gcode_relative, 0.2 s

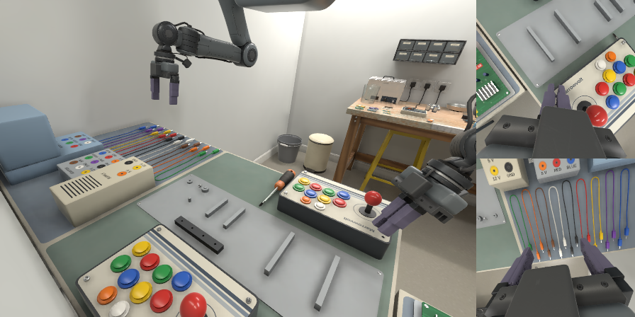R 275 -290 205, 17 0 -99, 0 -100 0, 94. L 312 453 83, 36 -39 -85, -73 -68 0, 8. Base. Camera 753 401 400, -71 -52 -48, -60 80 4

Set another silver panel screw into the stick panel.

T2 G91 G1 X-2.3 Y2.0 Z-3.0 A-6.4 B-5.9 C0.9 S0.1
